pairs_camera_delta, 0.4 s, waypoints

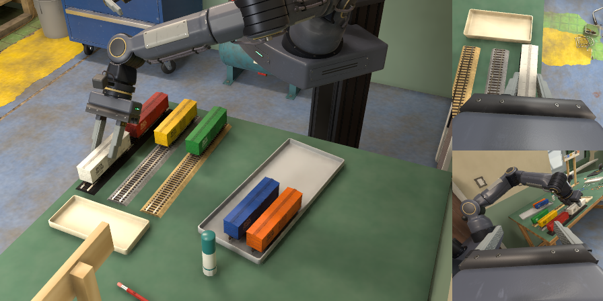R -236 -405 1412, 57 57 -60, -80 56 -23, 110. L -268 0 1164, -24 97 6, -91 -25 34, 35. Camera 767, -1 -79 -62

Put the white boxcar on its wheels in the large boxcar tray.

R: position x=+0 y=+0 z=+0 | L: position x=+1 y=-13 z=-12 rotation rx=+0.0 ry=+0.0 rz=+0.0 grip=-4
